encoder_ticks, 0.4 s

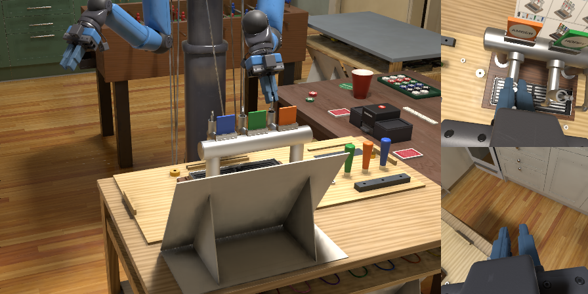R joints 43 -12 139 6 -78 -7, 392 -478 341, 63 -44 -64, -58 -81 0, 16. L joints -21 15 104 -18 -91 29, 595 86 279, 53 12 -84, 21 -98 0, 7. Torso joints 840. Base. Camera 2126 -322 838, -90 15 -41, 17 99 1
2543,1914,3632,2120,1164,1974,16,1804,2220,3234,1846,1015,2378,7,840,0,0,2048

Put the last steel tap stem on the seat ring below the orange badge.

2543,1914,3632,2120,1164,1974,16,1804,2212,3222,1846,1034,2384,0,840,0,0,2048
